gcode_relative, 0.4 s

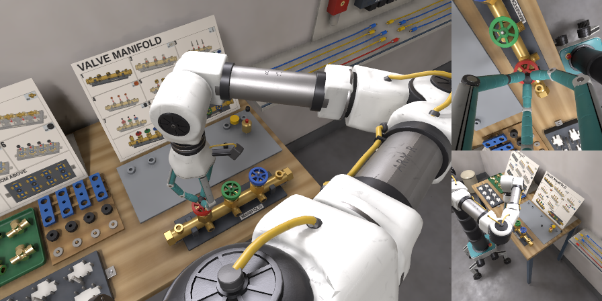R 338 -246 145, 0 0 -100, -64 77 0, 10, tips 0 -10 199, 11 6 199, -10 6 199. Base. Camera 10 -193 769, 55 -20 -81, -38 -92 -3

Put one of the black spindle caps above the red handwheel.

G91 G1 X2.4 Y-0.4 Z-9.9 A2.3 B-0.6 C0.0 S0.0
